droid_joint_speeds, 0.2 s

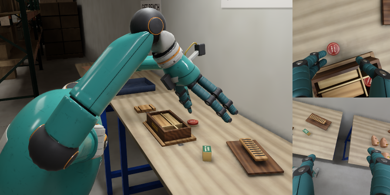R joints 104 134 -33 98 -60 98 -95, 351 -492 360, 57 1 -82, 22 -97 14, 126, tips 0 -75 146, 12 74 147, -12 74 147. L joints 123 64 -74 91 -86 83 -55, 616 151 112, 28 -10 -95, -34 -94 0, 73, tips 0 45 145, 12 -45 147, -12 -45 147. Torso joints 368. Base. Camera 38 -1058 594, 27 91 -31, 95 -30 -4

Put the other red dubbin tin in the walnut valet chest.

[-0.02, -0.01, 0.07, -0.04, 0.00, 0.04, 0.00, 0.00, 0.000, 0.000, 0.000, 0.000, 0.000, 0.000, 0.000, 0.000, 0.000, -0.04, -0.12, -0.17, -0.45, -0.11, -0.12, -0.02, 0.42, 0.000, 0.000, 0.000, 0.000, 0.000, 0.000, 0.000, 0.000, 0.000, -0.011, 0.000, 0.000, 0.00]
